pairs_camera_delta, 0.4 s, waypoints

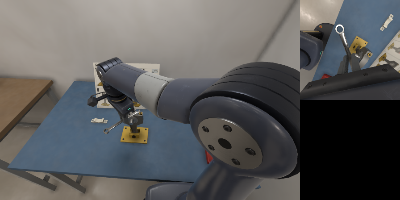R -107 76 544, 1 70 71, -67 -52 53, 13. Base. Head 2 45. Camera 693, 0 -70 -71

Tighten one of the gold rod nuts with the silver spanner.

position x=-73 y=+8 z=+13 rotation rx=-0.1 ry=-2.8 rz=-2.9 grip=-13 | base forward=+0 left=+0 turn_left=+0.0
